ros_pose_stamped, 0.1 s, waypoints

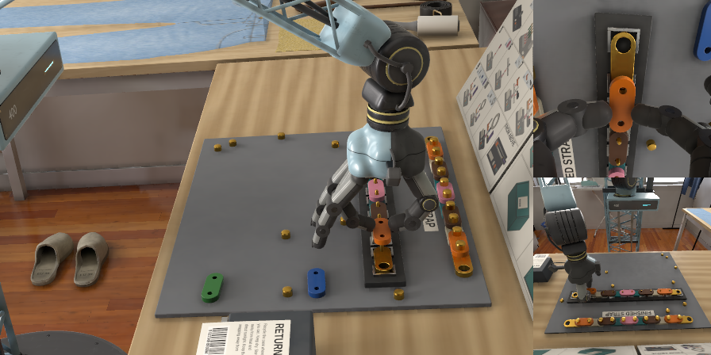R 756 -172 815, -7 0 -100, -100 0 7, 18, tips 0 -22 158, 30 95 176, 0 19 161, -30 97 176. Camera 714 -1305 1512, -10 88 -47, 99 6 -9
pose: {position: {x: 0.7557, y: -0.1718, z: 0.8150}, orientation: {x: 0.708, y: -0.705, z: -0.028, w: 0.024}}
gripper: {position: 0.0180}
thumb: {thumb_x: 0.0000, thumb_y: -0.0222, thumb_z: 0.1581}
index: {index_x: 0.0303, index_y: 0.0947, index_z: 0.1760}
middle: {middle_x: 0.0000, middle_y: 0.0192, middle_z: 0.1606}
ring: {ring_x: -0.0303, ring_y: 0.0971, ring_z: 0.1757}

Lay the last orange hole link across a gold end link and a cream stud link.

pose: {position: {x: 0.7551, y: -0.1713, z: 0.8077}, orientation: {x: 0.703, y: -0.710, z: -0.030, w: 0.026}}
gripper: {position: 0.0033}
thumb: {thumb_x: 0.0000, thumb_y: -0.0169, thumb_z: 0.1556}
index: {index_x: 0.0303, index_y: 0.0946, index_z: 0.1760}
middle: {middle_x: 0.0000, middle_y: 0.0108, middle_z: 0.1570}
ring: {ring_x: -0.0303, ring_y: 0.0967, ring_z: 0.1759}
